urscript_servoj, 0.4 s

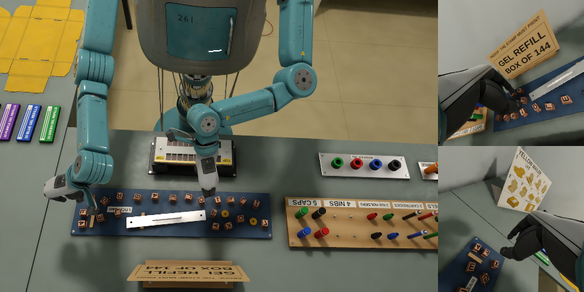R joints 58 9 -26 47 -11 -103 96, 592 -330 148, 0 0 -100, -1 -100 0, 14, tips 15 27 125, 15 67 126, 6 44 74. L joints 63 9 -75 80 22 -88 82, 545 28 148, -1 0 -100, -96 -28 1, 14, tips 15 -26 125, 15 -67 126, 6 -43 74. Torso joints 398. Base. Camera 860 -15 1017, -46 9 -89, 0 100 10
servoj([1.0144, 0.1507, -0.4480, 0.8273, -0.1973, -1.8054, 1.6729]) # right
rq_move(219) # right
set_thumb([0.015, 0.027, 0.125]) # right
set_index([0.015, 0.067, 0.126]) # right
set_middle([0.006, 0.044, 0.074]) # right
servoj([1.1033, 0.1540, -1.3075, 1.4010, 0.3896, -1.5425, 1.4280]) # left
rq_move(218) # left
set_thumb([0.015, -0.026, 0.125]) # left
set_index([0.015, -0.067, 0.126]) # left
set_middle([0.006, -0.043, 0.074]) # left
set_torso([0.398])
set_base([0.000, 0.000, 0.0000])

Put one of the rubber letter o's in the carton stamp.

servoj([0.9863, 0.1459, -0.3834, 0.9216, -0.2643, -1.8468, 1.6332]) # right
rq_move(217) # right
set_thumb([0.015, 0.026, 0.125]) # right
set_middle([0.006, 0.044, 0.075]) # right
servoj([1.0475, 0.1438, -1.2073, 1.4484, 0.2980, -1.5978, 1.3673]) # left
rq_move(217) # left
set_index([0.015, -0.068, 0.126]) # left
set_torso([0.358])
